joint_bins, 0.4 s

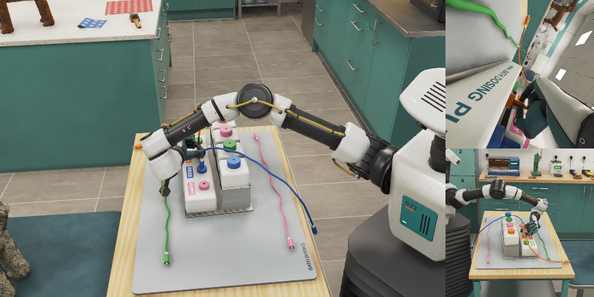R joints -35 126 60 -103 111 -137, 272 -650 951, -96 7 -27, -8 -100 1, 2, tips 16 35 105, 18 59 108, 7 45 62, -10 44 56, -22 41 51. Torso joints 186. Base. Camera 928 318 1741, -50 -66 -57, -78 62 -3

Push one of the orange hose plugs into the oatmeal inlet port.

128 129 127 129 128 127 35 128 118 130 126 138 129 128 127 133 128 127 130 128 128 130 128 128 128 128
